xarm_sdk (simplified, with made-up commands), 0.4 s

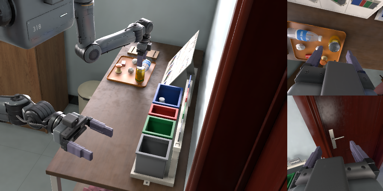R 438 -246 1169, 100 0 -4, 0 -100 0, 94. L 161 614 927, 0 0 -100, 21 -98 0, 79. Base. Camera 775 -765 1797, -31 74 -59, 89 44 9
right.set_servo_cartesian([438.1, -246.2, 1168.7, -174.4, -87.9, -5.5])
right.set_gripper_position(850)
left.set_servo_cartesian([160.9, 614.0, 926.6, -180.0, 0.3, 12.0])
left.set_gripper_position(713)
base.move(0.0, 0.0, 0.0)

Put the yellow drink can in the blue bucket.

right.set_servo_cartesian([438.0, -246.3, 1168.3, -174.8, -87.8, -5.0])
left.set_servo_cartesian([159.7, 616.4, 885.3, -180.0, 0.3, 12.0])
base.move(-0.1, -0.3, 0.0)
